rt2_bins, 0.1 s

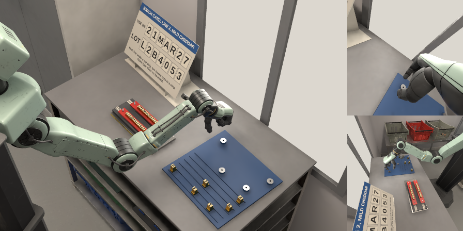R 653 -392 882, -3 3 -100, 90 -43 -4, 22, tips 20 26 149, 20 82 150, 8 53 89, -13 49 79. Camera -517 -743 2249, 62 28 -73, 42 -91 0

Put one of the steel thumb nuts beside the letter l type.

0 129 121 121 128 126 128 212 128 128 128 128 126 128 128 128 128 128 128 128
